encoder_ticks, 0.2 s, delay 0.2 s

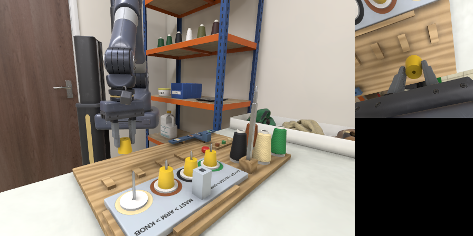R joints 90 42 93 0 46 -33, 61 -437 110, 0 1 -100, -84 -55 -1, 35. Torso joints 546. Base. Camera 150 -935 284, 13 97 -21, 99 -13 2
3071,2526,3104,2052,2567,1668,35,546,0,0,2048

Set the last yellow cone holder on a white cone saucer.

3037,2616,2819,2049,2758,1704,30,546,0,0,2048
